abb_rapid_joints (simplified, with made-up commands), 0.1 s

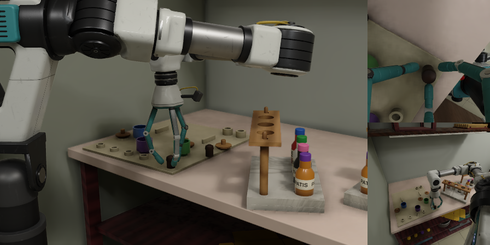R joints 54 75 -63 126 -102 91 82, 330 -288 30, -6 -3 -100, -84 54 3, 36, tips 0 -25 200, 21 12 200, -21 12 200. Torso joints 370. Base. Camera -901 -482 467, 96 12 -26, 12 -99 -3
MoveAbsJ [54.2,74.8,-63.2,126.0,-101.9,91.4,82.1], v10, fine, tool0;
g_MoveTo 36.3;
Set_thumb [0.0,-25.0,199.7];
Set_index [21.1,12.2,199.6];
Set_middle [-21.0,12.2,199.6];
Set_torso [370.3];
Set_base [0.0,0.0,0.0];

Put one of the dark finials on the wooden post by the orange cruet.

MoveAbsJ [54.2,74.8,-63.2,126.0,-102.0,91.3,82.1], v10, fine, tool0;
g_MoveTo 29.7;
Set_thumb [0.0,-21.0,199.7];
Set_index [17.6,9.8,199.6];
Set_middle [-17.4,9.7,199.6];
